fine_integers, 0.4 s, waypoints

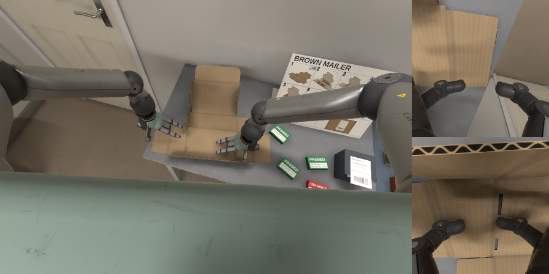R 431 -137 3, 7 1 -100, 0 100 1, 40, tips 0 -30 128, 23 103 129, 0 28 130, -23 103 129. L 480 241 58, 7 4 -100, 3 100 4, 40, tips 0 30 129, 23 -101 131, 0 -28 131, -23 -104 128. Base. Head 3 66. Camera 111 4 822, 41 2 -91, 5 -100 0
43144,-13705,283,-21,30680,221,3986,0,-2954,12834,2303,10325,12858,0,2802,13010,-2303,10291,12866,47960,24132,5777,500,30731,604,3963,0,2960,12908,2303,-10101,13066,0,-2774,13088,-2303,-10357,12791,0,0,0,541,11436

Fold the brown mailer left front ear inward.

43117,-13712,-920,3,30673,262,4339,0,-2960,13203,2303,10267,12864,0,3077,13461,-2303,10250,12916,41372,27632,9774,498,30768,610,3955,0,3025,12920,2303,-10382,12872,0,-2805,13098,-2303,-10246,12912,6,0,0,521,11412
